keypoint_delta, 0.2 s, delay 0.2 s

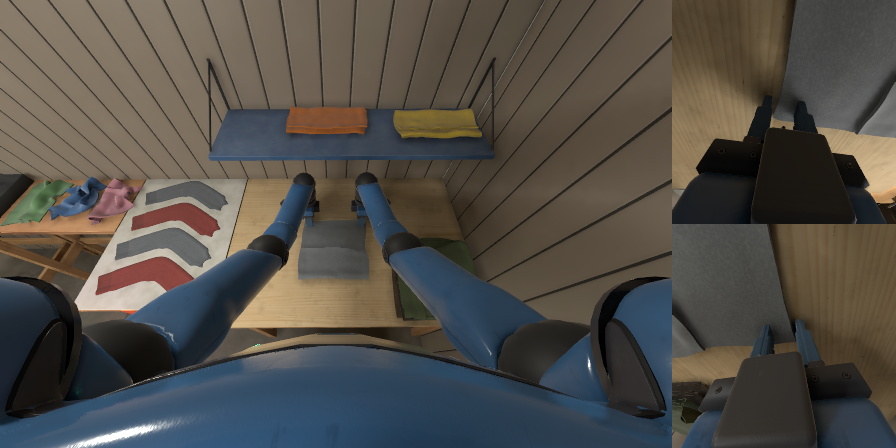R 107 812 527, 0 100 -5, 0 5 100, 33. L -111 812 524, 0 100 -5, 0 -5 -100, 33. Base. Head 0 58. Camera 829, 0 85 53, 100 0 0

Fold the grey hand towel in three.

R500505499 L500506500 B500500500
